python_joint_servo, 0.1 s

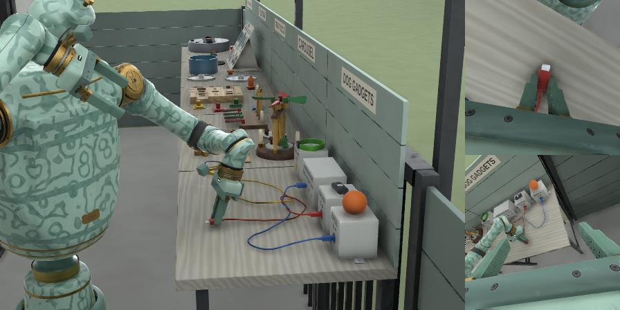R joints 100 52 -42 134 -114 98 30, 384 -116 441, 51 60 -61, 55 -78 -31, 110. L joints 27 50 -29 116 119 -130 -41, 354 265 25, -21 -21 -95, -75 66 2, 17. Torso joints 326. Camera 1237 -1051 712, -51 81 -31, 85 53 -2
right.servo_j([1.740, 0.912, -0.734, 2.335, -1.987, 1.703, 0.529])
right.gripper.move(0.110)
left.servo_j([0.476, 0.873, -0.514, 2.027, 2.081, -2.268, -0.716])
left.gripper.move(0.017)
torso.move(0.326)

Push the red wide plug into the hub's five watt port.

left.servo_j([0.462, 0.944, -0.468, 2.059, 2.100, -2.197, -0.625])
left.gripper.move(0.000)
